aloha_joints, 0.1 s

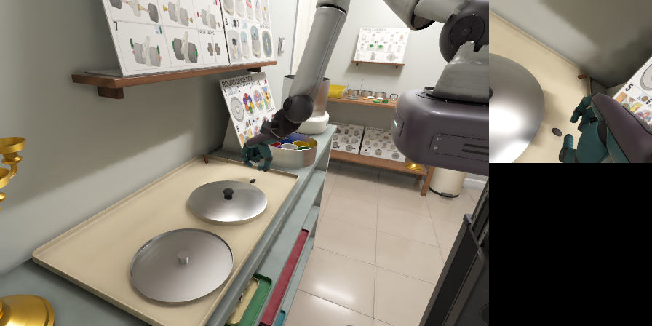R joints 36 64 21 117 14 -36 -32, 485 -96 44, 0 0 -100, 97 -24 0, 11, tips 17 29 106, 18 65 107, 6 43 74, -10 40 66, -21 39 60. Torso joints 864. Base. Camera 199 620 400, 38 -84 -40, -90 -43 4
[0.623, 1.119, 0.372, 2.035, 0.246, -0.632, -0.564, 0.11, 0.017, 0.029, 0.106, 0.018, 0.065, 0.107, 0.006, 0.043, 0.074, -0.010, 0.040, 0.066, -0.021, 0.039, 0.060, 0.864, 0.000, 0.000, 0.000]

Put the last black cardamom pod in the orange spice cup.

[0.607, 1.209, 0.362, 1.986, 0.221, -0.673, -0.556, 0.11, 0.017, 0.029, 0.106, 0.018, 0.066, 0.107, 0.006, 0.044, 0.074, -0.010, 0.040, 0.065, -0.021, 0.039, 0.060, 0.865, 0.000, 0.000, 0.000]
